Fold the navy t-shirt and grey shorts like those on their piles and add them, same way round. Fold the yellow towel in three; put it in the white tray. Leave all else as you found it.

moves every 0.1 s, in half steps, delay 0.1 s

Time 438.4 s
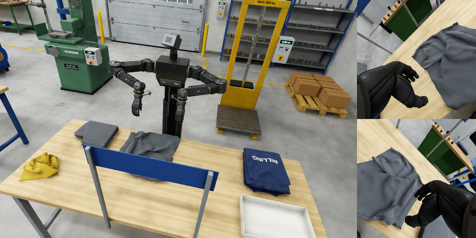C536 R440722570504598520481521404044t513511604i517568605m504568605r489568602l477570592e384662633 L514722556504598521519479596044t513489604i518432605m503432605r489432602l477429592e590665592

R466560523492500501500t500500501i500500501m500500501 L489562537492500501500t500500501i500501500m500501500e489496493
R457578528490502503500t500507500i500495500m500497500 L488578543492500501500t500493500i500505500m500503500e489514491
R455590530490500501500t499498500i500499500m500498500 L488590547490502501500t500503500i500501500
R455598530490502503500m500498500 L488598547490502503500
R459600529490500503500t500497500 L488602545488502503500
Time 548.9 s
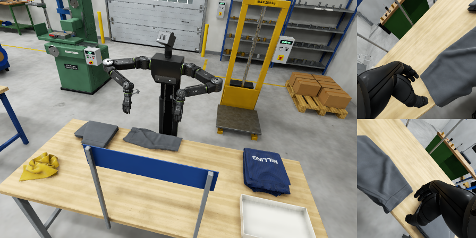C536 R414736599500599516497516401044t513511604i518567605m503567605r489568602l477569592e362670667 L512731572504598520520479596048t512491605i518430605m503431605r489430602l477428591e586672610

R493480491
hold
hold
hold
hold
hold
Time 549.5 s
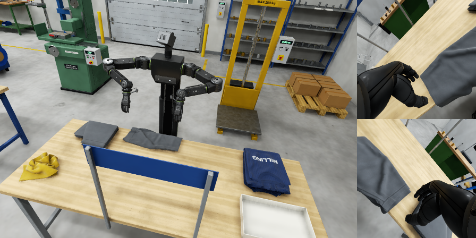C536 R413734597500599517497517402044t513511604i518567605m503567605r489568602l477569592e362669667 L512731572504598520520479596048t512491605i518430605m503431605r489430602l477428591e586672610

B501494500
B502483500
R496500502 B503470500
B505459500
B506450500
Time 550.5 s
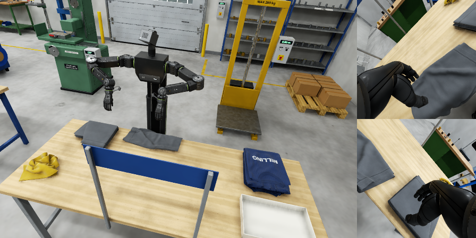C536 R371734601500599517497517402044t513511604i518567605m503567605r489568602l477569592e320669671 L470731575504598520520479596048t512491605i518430605m503431605r489430602l477428591e544672614

B507448500
B505456500
B504467500
B502479500
hold
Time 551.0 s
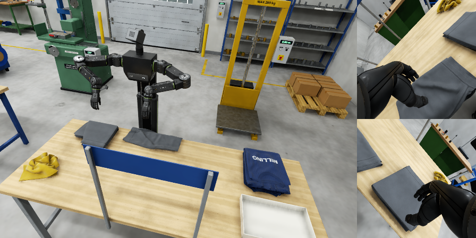C536 R349734603501599517497517402044t513511604i518567605m503567605r489568602l477569592e300669672 L448731577505598520520479596048t512491605i518430605m503431605r489430602l477428591e524672616

hold
hold
hold
hold
hold
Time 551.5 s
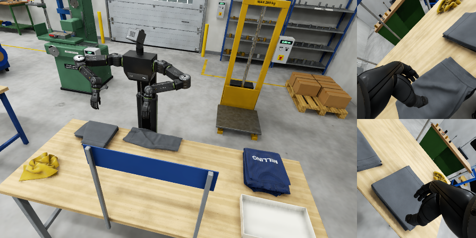C536 R350734603500599517497517402044t513511604i518567605m503567605r489568602l477569592e299669672 L450731577504598520520479596048t512491605i518430605m503431605r489430602l477428591e524672616

hold
hold
hold
L500500502500504500500t500502500i500498500m500498500r500498500l500498500
L496500502500510500500
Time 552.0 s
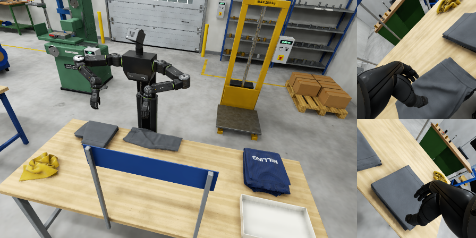C536 R350734603500599517497517402044t513511604i518567605m503567605r489568602l477569592e299669672 L449731577504598520520479596049t512491605i518430605m503430605r489430602l477427591e524672616

L490500503500518500500r500498500
L488500503498524502500
L486500503498530502500
L484502503498534502500
L482504502498536502500
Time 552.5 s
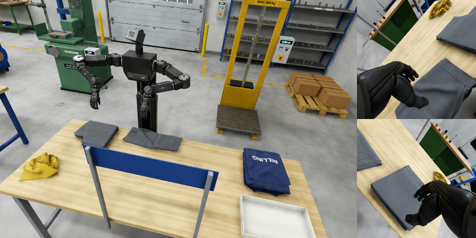C536 R350734603500599517497517402044t513511604i518567605m503567605r489568602l477569592e299669672 L447732577507598519535480591051t512493605i518429605m503429605r489428602l477426591e523672616

L480506502498538502500
L478508502498538502500
L478510502498538502500
L478510504498536504500
L478512504498536504500
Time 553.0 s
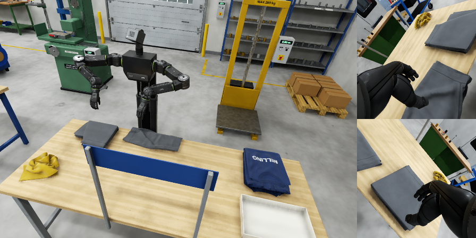C536 R350734603500599517497517402044t513511604i518567605m503567605r489568602l477569592e299669672 L443733577510598515558481580051t512493605i518429605m503429605r489428602l477426591e522673615

L478514504500538504500
L476516502500538502500
L476516502498538502500e481500486
L476516502498538502500
L476518504498538502500
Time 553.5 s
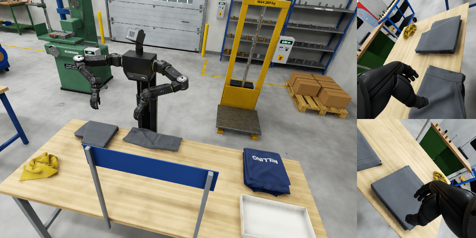C536 R350734603500599517497517402044t513511604i518567605m503567605r489568602l477569592e299669672 L438737577513599512576483563051t512493605i518429605m503429605r489428602l477426591e519674613

L474518504498536502500
L476520504498536502500
L474520504498536502500
L474522504498538502500
L474524504498538504500
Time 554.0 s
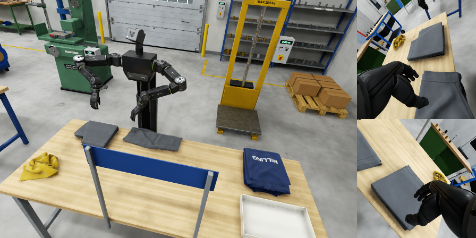C536 R350734603500599517497517402044t513511604i518567605m503567605r489568602l477569592e299669672 L433741578514599507589484542051t512493605i518429605m503429605r489428602l477426591e515676610

L474524504498538504500
L474524504498538504500t500501500i500499500m500499500r500499500l500501501
L474526504498538502500
L474528504500536502500l500499500
L472532504500536504500
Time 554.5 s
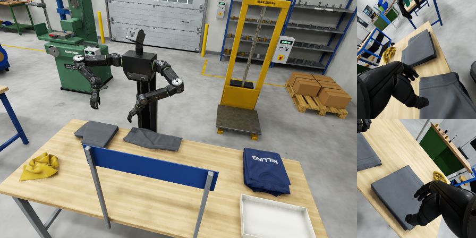C536 R350734603500599517497517402044t513511604i518567605m503567605r489568602l477569592e299669672 L427746578514599503597486517053t512493605i518428605m503428605r489427602l477426592e510680608

L472538504499536506500
L470544503499536508500
L469552505499536508500
L471552506499534508500e461538493
L473552506499532508500e459536492
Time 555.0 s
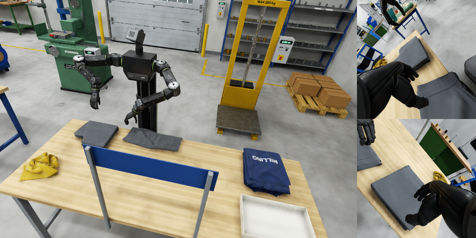C536 R350734603500599517497517402044t513511604i518567605m503567605r489568602l477569592e299669672 L421755578510600500599490493053t512493605i518428605m503428605r489427602l477425592e503687606

L478544504499526506500
L484534503499520506500
L490520503
hold
L500504504498504500500
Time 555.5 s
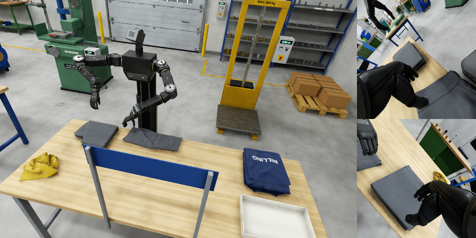C536 R350734603500599517497517402044t513511604i518567605m503567605r489568602l477569592e299670673 L418761578506600499598494480053t512493605i518428605m503428605r489427602l477425592e498691606

hold
hold
L502498502500500500500
L500500502t500502500i500499500m500498500r500499500l500499500
L498512504
L493528505i500499500
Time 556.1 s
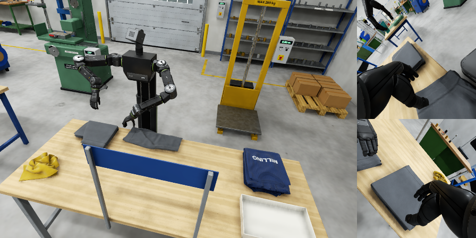C536 R350734603500599517497517402044t513511604i518567605m503567605r489568602l477569592e299670673 L418762578507600499598493480055t512495605i518427605m503427605r489427602l477424591e498691606

L489550509
L487566509500500502500
L489580509
L493584507
L497574506
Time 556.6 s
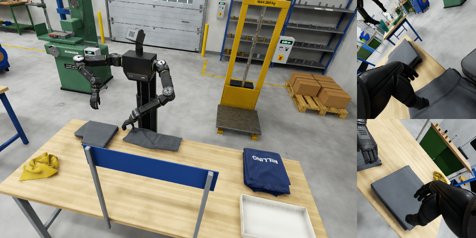C536 R350734603500599517497517402044t513511604i518567605m503567605r489568602l477569592e299670672 L415774580506600499598494479056t512495605i518427605m503426605r489426602l477424591e493699607

L500560504
L500536502
hold
hold
hold
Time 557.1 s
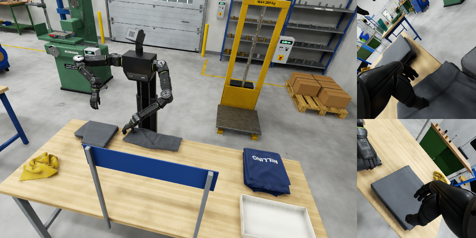C536 R350734603500599517497517402044t513511604i518567605m503567605r489568602l477569592e299670673 L415782580506600499598494480056t512495605i518427605m503426605r489426602l477424591e491704609

hold
L502500502
L502502502
L502504502
L502506502
L502508502
L502508502
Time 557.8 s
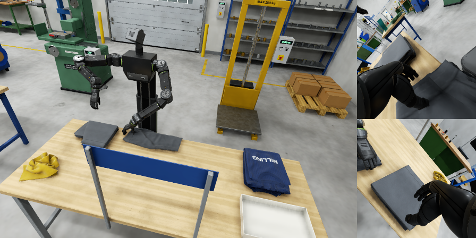C536 R350734603500599517497517402044t513511604i518567605m503567605r489568602l477569592e299670673 L415783580506600499598494480056t512495605i518427605m503426605r489426602l477424591e490705609

L502508502
L502508502
L502508502
L502508502
L502508502t500498500i500503500m500503500r500503500l500503500
